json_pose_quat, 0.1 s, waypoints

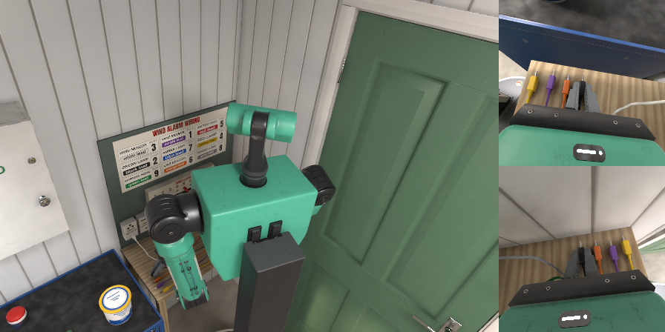R 586 -284 33, 21 -62 -75, -94 -34 1, 12. L 381 283 30, -21 63 -75, 94 33 1, 12. Base. Camera -586 339 1342, 72 -36 -59, -39 -92 9
{"right": {"position": [0.586, -0.284, 0.033], "rotation": [0.208, 0.767, -0.536, 0.285], "gripper": 0.012}, "left": {"position": [0.381, 0.283, 0.030], "rotation": [0.287, -0.540, -0.763, -0.209], "gripper": 0.012}, "base": [0.000, 0.000, 0.000]}

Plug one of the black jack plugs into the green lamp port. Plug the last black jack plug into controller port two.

{"right": {"position": [0.584, -0.277, 0.084], "rotation": [0.180, 0.796, -0.497, 0.296], "gripper": 0.000}, "left": {"position": [0.383, 0.280, 0.067], "rotation": [0.271, -0.569, -0.739, -0.237], "gripper": 0.000}}
